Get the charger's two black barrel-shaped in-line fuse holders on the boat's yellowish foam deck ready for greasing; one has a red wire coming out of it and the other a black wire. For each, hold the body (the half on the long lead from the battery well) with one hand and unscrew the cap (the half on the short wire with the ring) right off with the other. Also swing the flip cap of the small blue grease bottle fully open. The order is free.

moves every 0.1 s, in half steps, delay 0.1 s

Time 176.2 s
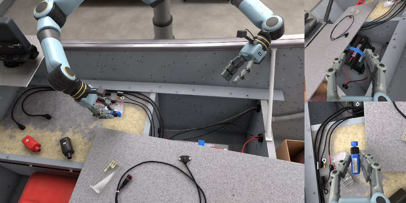C556 R443675357550587494482504402022e387624435 L553661376433546441453535581048e567625485

R621472497500464475500 L503500501568454560500
R625476495500462475500 L501500502568454560500
R625480497501464477500 L500498500567452563500
R625482502501466477500 L500498500567452563500
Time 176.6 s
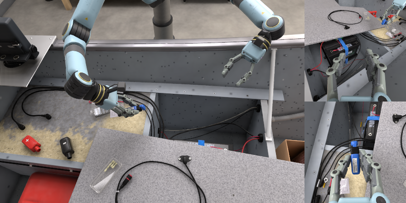C556 R469670356564576511510505401022e412640426 L553661376433545441426468560048e567625485

R623484504501466479500 L501498502568454560500
R621488509502468480500 L501498502568454560500
R622490513500470481500 L501498502568452560500
R619490516498472482500 L499500503563456557500
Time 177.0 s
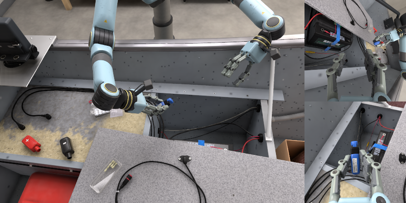C556 R495667357570565528535503406022e438641418 L553661376433546441441420505048e567625485

R618492521497474484500 L499498503539472536500
R617496523493478485500
R612500522492480488500 L499500503501500502500
R604504521491482490500
